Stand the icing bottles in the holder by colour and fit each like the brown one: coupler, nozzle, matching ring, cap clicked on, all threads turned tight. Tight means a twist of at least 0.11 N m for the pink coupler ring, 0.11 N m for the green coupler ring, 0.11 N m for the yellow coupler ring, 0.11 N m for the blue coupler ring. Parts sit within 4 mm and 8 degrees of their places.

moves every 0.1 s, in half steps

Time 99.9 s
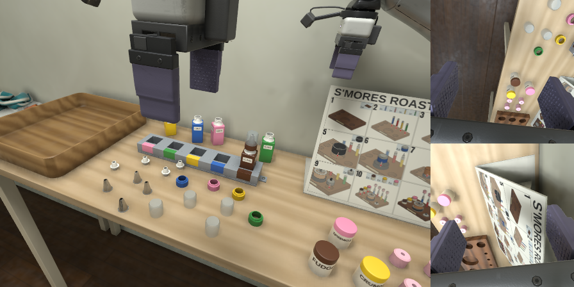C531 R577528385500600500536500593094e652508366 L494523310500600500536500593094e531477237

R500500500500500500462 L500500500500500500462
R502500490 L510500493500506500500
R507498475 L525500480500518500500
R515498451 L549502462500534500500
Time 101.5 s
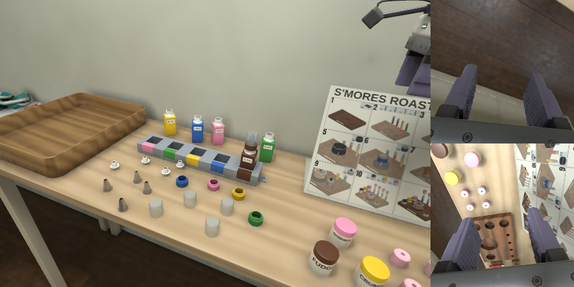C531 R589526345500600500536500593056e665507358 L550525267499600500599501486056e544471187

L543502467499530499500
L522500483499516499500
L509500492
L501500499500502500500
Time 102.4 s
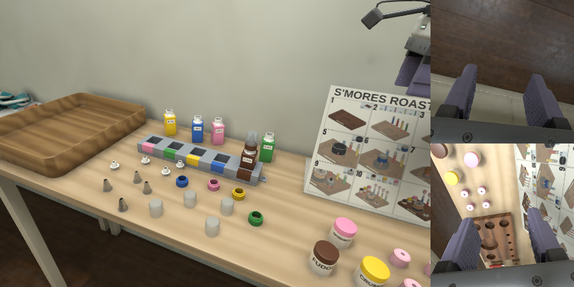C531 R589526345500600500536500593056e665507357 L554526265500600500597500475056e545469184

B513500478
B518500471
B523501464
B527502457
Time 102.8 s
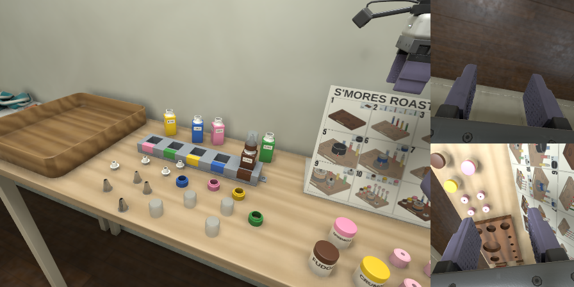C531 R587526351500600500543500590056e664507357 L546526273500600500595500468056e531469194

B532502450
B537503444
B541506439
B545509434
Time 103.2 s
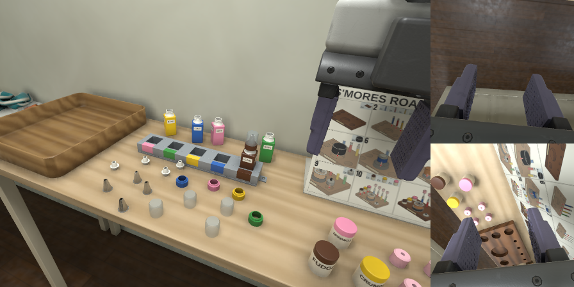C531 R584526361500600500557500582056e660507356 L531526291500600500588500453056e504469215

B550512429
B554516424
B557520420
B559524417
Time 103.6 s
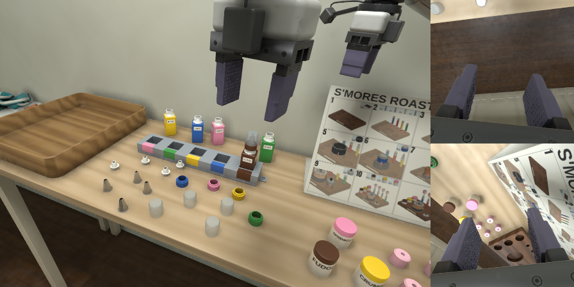C531 R577526374500600500573500569056e651507352 L511526316500600500577500436056e468469248

B561528414
B561533412
R500500500 B560539411
B558543410
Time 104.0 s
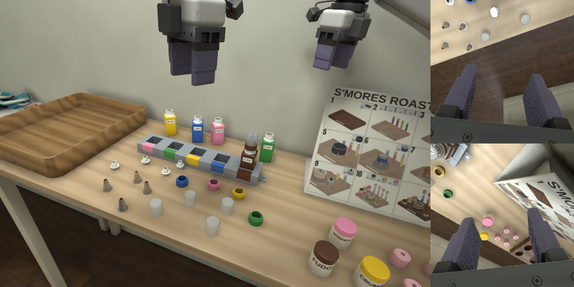C531 R569526385500600500587500549056e635507346 L490526346500600500559500419056e432469290

B556546410
B553549410
B548552412
B544554412
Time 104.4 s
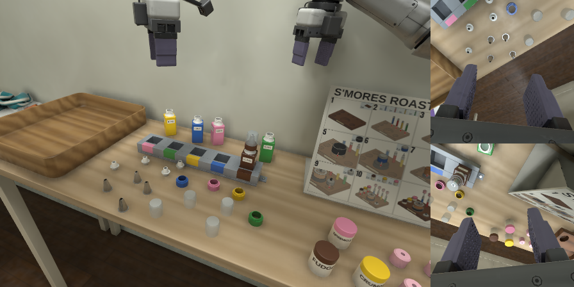C531 R559526393500600500597500525056e613507338 L473526375500600500536500407056e403469335

B538553415
L502500500 B533552418
B528551422
B523550426
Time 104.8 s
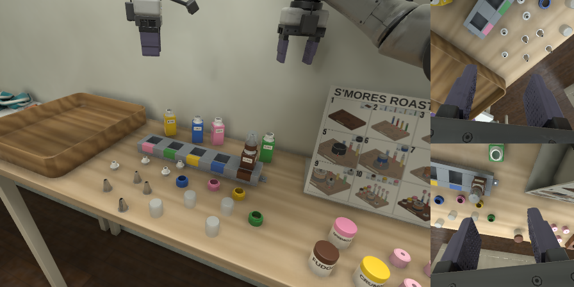C531 R550526395500600500600500502056e590507330 L463526398500600500513500401056e385469376

B519547430
B515542435
B511538441
B508534446
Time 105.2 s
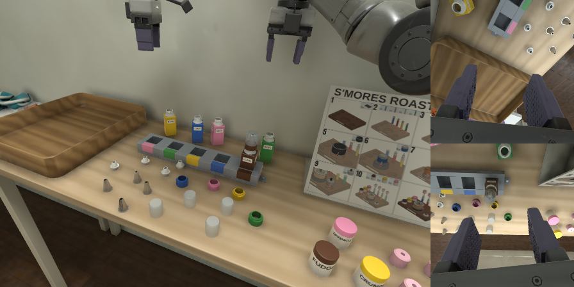C531 R543526394500600500599500483056e571507322 L458526413500600500495500400056e377469406

B506530453
B504525460
B503520467
B502516473
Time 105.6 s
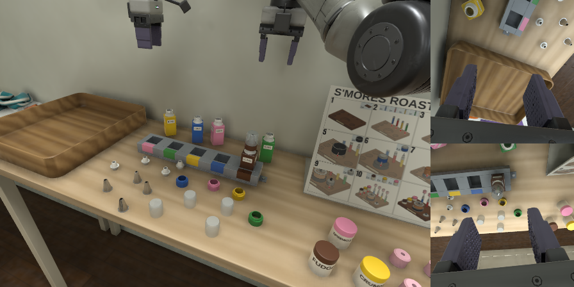C531 R539526392500600500596500471056e558507317 L456526421500600500483500402056e376469424

B501512480
B500507488
hold
hold
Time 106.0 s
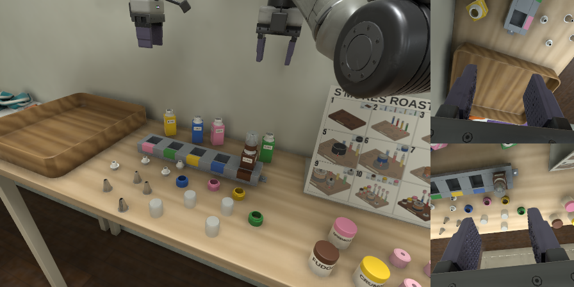C531 R538526391500600500595500467056e553507316 L456526423500600500479500402056e376469429

hold
hold
hold
E510504
E534514
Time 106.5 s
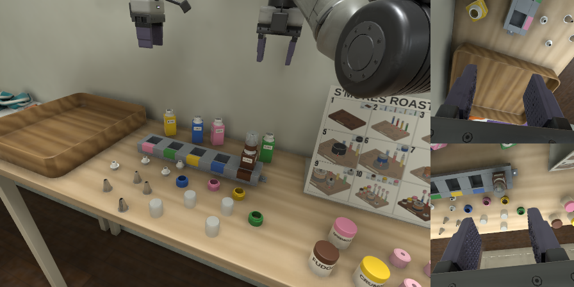C531 R538526391500600500595500467056e553507316 L456526423500600500479500402056e376469429

E563526
E580533
E575531
hold
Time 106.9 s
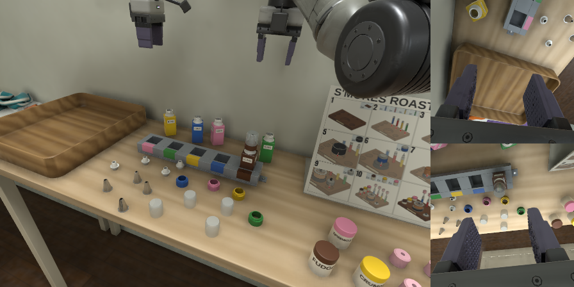C531 R538526391500600500595500467056e553507316 L456526423500600500479500402056e376469429

hold
hold
hold
hold
hold
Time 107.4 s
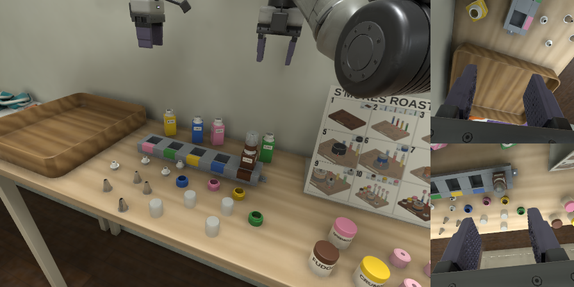C531 R538526391500600500595500467056e553507316 L456526423500600500479500402056e376469429

hold
R500502500 L500502500
R500514500e500514500 L500514500e500514500
R500530500e500530500 L500530500e500530500
R499540498e500542500 L499540498e500542500
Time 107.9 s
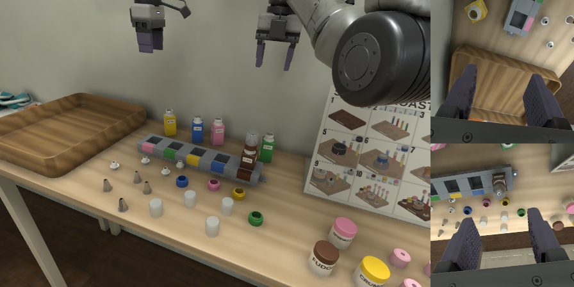C531 R538530391500600500595500467056e553510316 L456530423500600500479500402056e376472429

R500536500e500540500 L500536500e500538500
R500524500e501526502 L500524500e500526500
hold
hold
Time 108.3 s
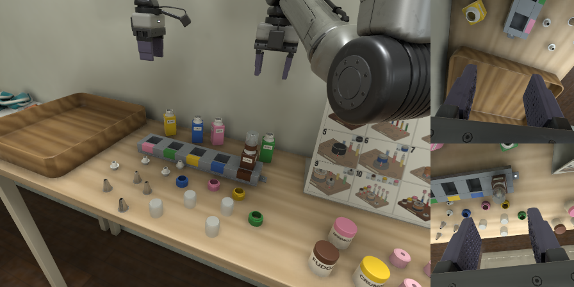C531 R538534391500600500595500467056e553515316 L456534423500600500479500402056e376478429

hold
L500500500
hold
R500504494500492500500 L497506492
R500512483500480500500 L493516479
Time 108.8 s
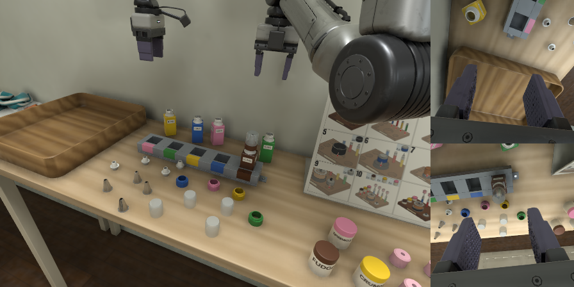C531 R538534391500600500596500471056e554515315 L456534422500600500479500402056e376478429

R501524466500464500500 L486530460
R502534451500448500500 L480540443
R501540442500434500500 L476550430
R501544436500428500500 L475556422
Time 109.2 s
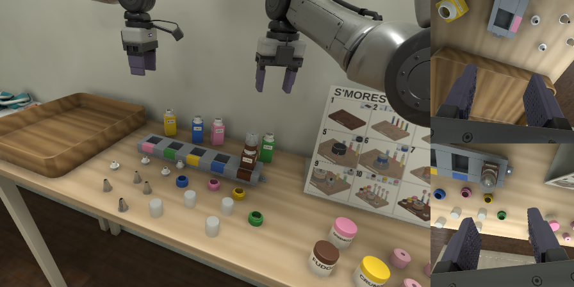C531 R538541381500600500600500509056e565510307 L452543410500600500479500402056e373481423

R500546434500426500500 L474558420
R502546434500426500500 L472556421
R503546435500426500500 L474554424
R500548434498426501500 L476550430
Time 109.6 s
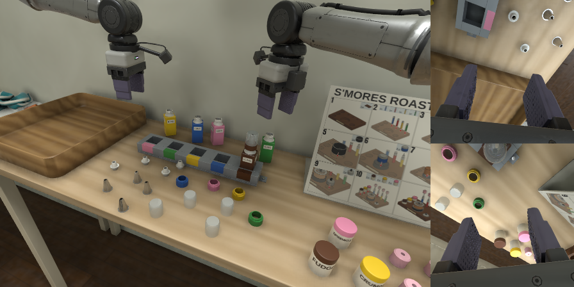C531 R539551367501600500581499558056e581501299 L447555395500600500479500402056e370485413

R501546436498428501500 L480540443
R501540442501434502500 L486528460
R501532455501446502500 L493516479
R500522468500462500500
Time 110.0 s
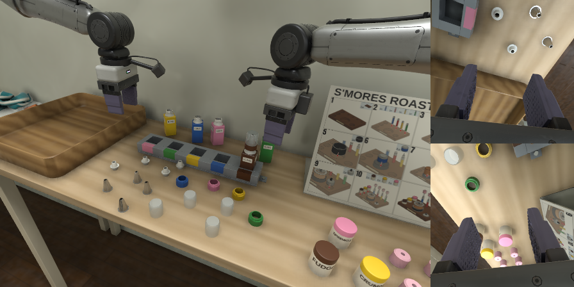C531 R539559356500600500549500587056e592493298 L444560387500600500479500402056e370487408

R500514483500478500500
R500506494
L500500500
hold
hold
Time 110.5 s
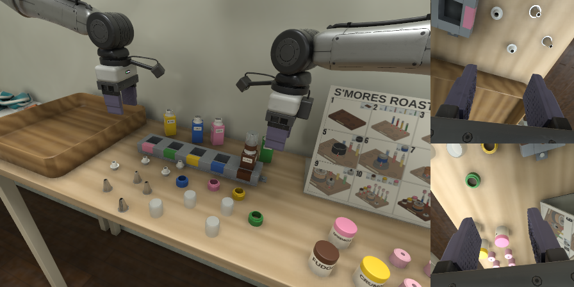C531 R539560355500600500544500590056e593492298 L444560387500600500479500402056e370487408

hold
Re513498514
Re524496528
R499500504500502500500e524498532
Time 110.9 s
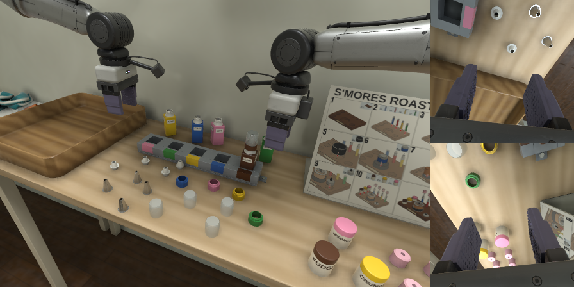C531 R539560355500600500544500590056e596492300 L444560387500600500479500402056e370487408

R489502517500506500500e500512525
R476506534500514500500
R462512555500522500500
R453516571500530500500
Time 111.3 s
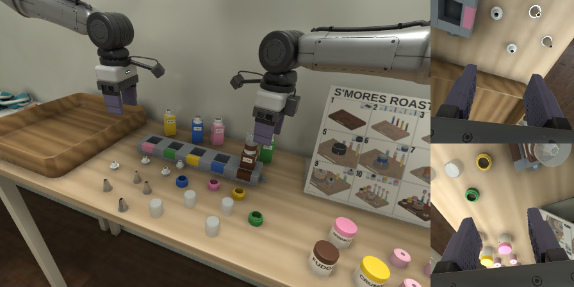C531 R534561361500600500552500586056e592497305 L444560387500600500479500402056e370487408

R447516584500534500500
R444516587500534500500
R442516588500534500500
R442518588500536500500
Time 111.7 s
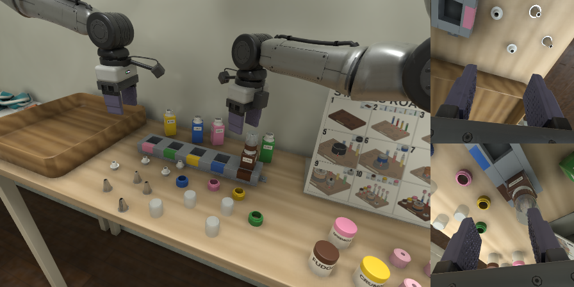C531 R522565380500600500573500569056e575509316 L444560387500600500479500402056e370487408

R444516587500536500500
R444516587500534500500
R444516587500534500500
R442518588502536499500
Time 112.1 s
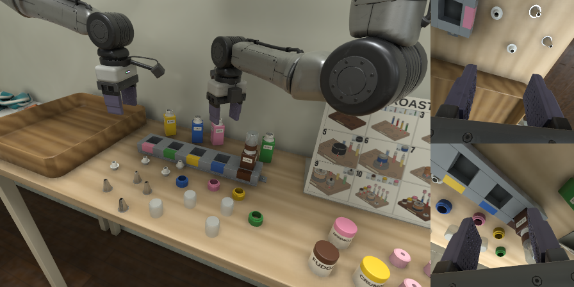C531 R510569398500600499588500548056e557517329 L444560387500600500479500402056e370487408

R444518587502536499500
R443516587500536500500
R444518587500534500500
R443520585500534500500
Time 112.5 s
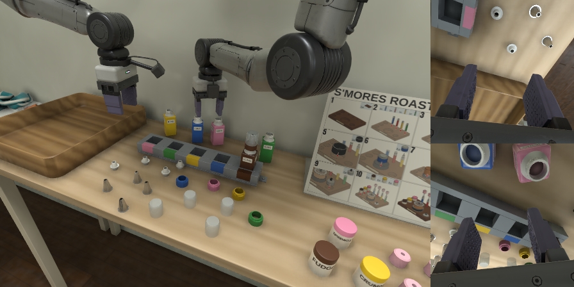C531 R498573416500600499597500525056e540518344 L444560387500600500479500402056e370487408

R448524575502532499500
R458526563503528501500
R474530541503520501500
R490526520500514500500
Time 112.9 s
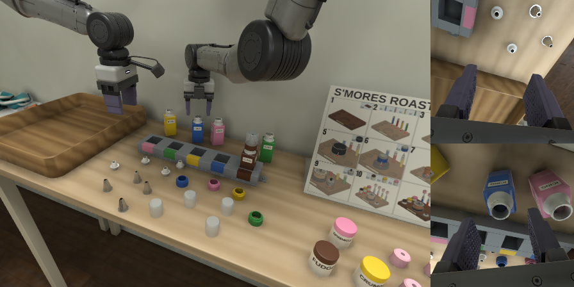C531 R491578428500600500600500507056e528515356 L444560387500600500479500402056e370487408

R498516505
hold
hold
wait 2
R500500500
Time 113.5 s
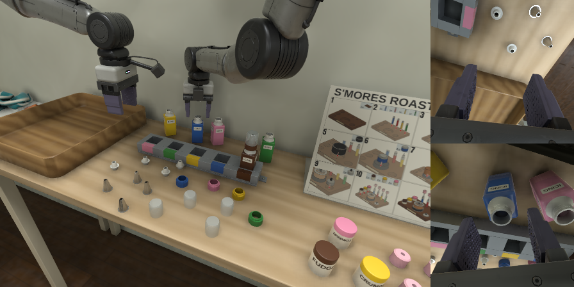C531 R491580428500600500600500505056e527515357 L444560387500600500479500402056e370487408

Re510500505
Re523500511
Re531500517
R501504504e526500519
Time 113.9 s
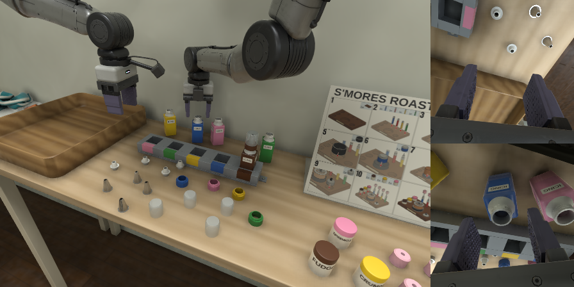C531 R491580428500600500600500505056e530515359 L444560387500600500479500402056e370487408

R501512508e512496517
R499524511
R498540507
R499548503
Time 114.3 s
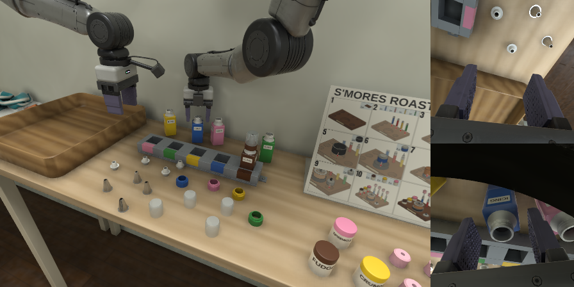C531 R491586430500600500600500505056e531514363 L444560387500600500479500402056e370487408

R500540500 L500500500
R502528499
R500514500
R500506500
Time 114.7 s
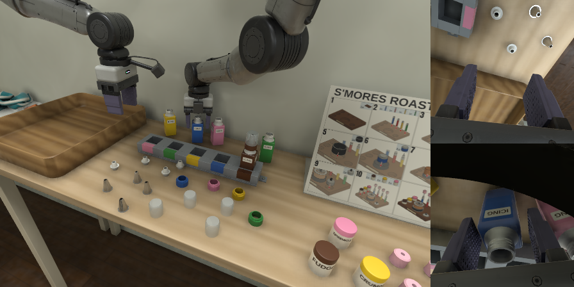C531 R491591429500600500600500505056e529513365 L444560387500600500479500402056e370487408

hold
hold
R500500500500500500480
hold
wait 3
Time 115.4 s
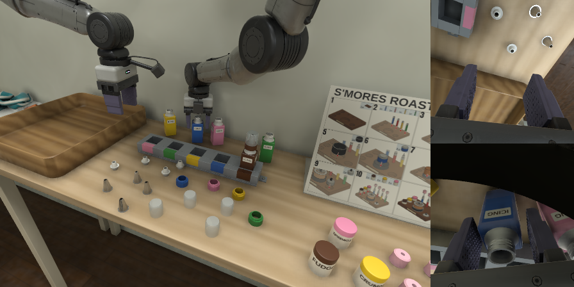C531 R491591430500600500600500505053e529513365 L444560387500600500479500402056e370487408

hold
hold
hold
hold
R501484497 L505506513500496500500
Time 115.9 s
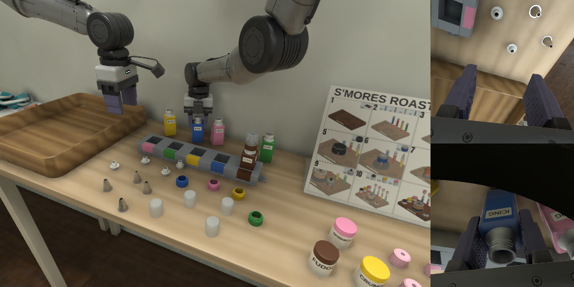C531 R491591430500600500600500505039e529513365 L444560387500600500479500402056e370487408

R502464493 L511512532500490500500
R515450469500508500500 L520520557500482500500
R533448442500518500500 L526526574500476500500e522506528
R548458413500526500500 L531532584499472498500
